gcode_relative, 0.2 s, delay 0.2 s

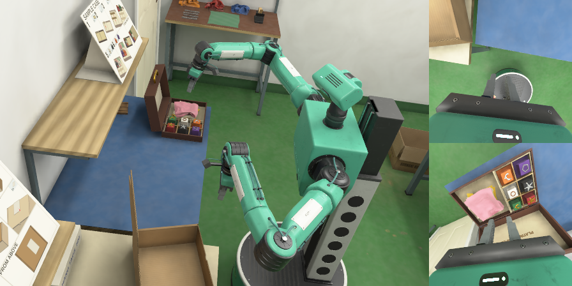R 639 -401 980, 21 1 -98, 23 97 6, 28. L 448 240 928, 12 0 -99, 1 -100 1, 22. Base. Camera 537 1350 2007, -2 -79 -61, -99 -7 13

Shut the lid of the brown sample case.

T1 G91 G1 X6.5 Y-0.2 Z11.4 A1.0 B-0.5 C-5.1 S27.6
